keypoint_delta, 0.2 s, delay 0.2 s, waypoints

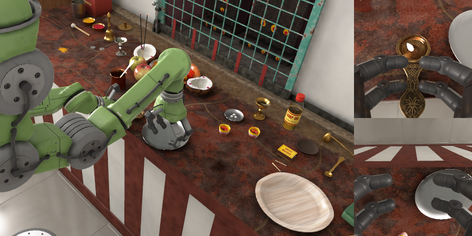R 40 722 780, 0 100 0, -73 0 68, 48, tips 18 -32 131, 18 32 131, -18 32 131, -18 -32 131. L -98 812 971, 57 64 51, 67 0 -74, 12, tips 18 14 131, 18 -14 130, -18 -16 131, -18 15 131. Camera 832, 6 64 77, 100 -10 0

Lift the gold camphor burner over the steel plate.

R501499499496501504503501498t500500500i500500501m500500501r500500501 L486500487496501502502501496i500500500m500510495r500491495
